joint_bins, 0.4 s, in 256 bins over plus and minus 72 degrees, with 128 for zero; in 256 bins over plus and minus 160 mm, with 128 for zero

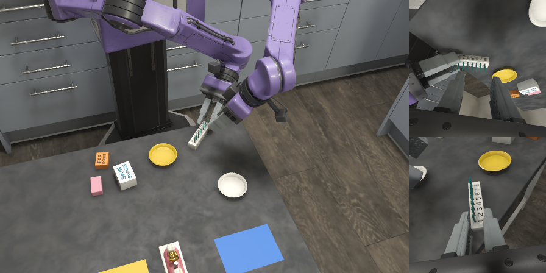R joints 116 -17 56 87 47 123 103, 472 4 842, 49 -65 -58, -79 -61 1, 21. L joints 115 8 53 57 130 100 37, 546 0 923, -34 -37 -86, 60 -79 10, 40. Torso joints 625. Camera 1118 -359 1643, -57 32 -76, 44 90 5

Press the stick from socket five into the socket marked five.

128 128 128 128 128 128 128 45 128 128 128 127 128 129 127 108 128
